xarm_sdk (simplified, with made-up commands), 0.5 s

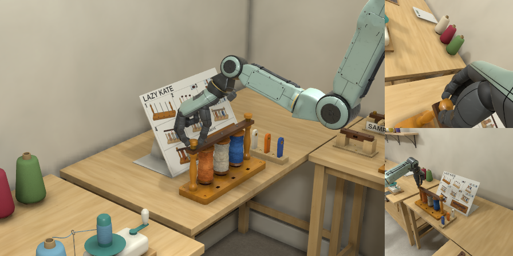R 570 249 199, -1 0 -100, 61 79 -1, 20, tips 20 36 149, 31 76 150, 8 76 150, -13 51 68. Base. Camera -879 1332 1013, 74 -55 -39, -59 -80 1
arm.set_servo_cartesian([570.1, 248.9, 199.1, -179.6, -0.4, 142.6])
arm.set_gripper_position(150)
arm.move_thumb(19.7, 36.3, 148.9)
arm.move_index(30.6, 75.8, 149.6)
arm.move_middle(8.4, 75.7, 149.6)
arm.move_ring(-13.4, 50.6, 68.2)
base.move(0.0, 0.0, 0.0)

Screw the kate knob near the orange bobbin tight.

arm.set_servo_cartesian([570.7, 248.6, 199.1, -179.7, -0.1, 108.4])
arm.set_gripper_position(44)
arm.move_thumb(21.4, 56.6, 142.9)
arm.move_index(28.9, 66.3, 146.8)
arm.move_middle(7.8, 68.1, 146.6)
arm.move_ring(-13.4, 52.1, 67.6)
base.move(-0.2, 0.0, 0.0)
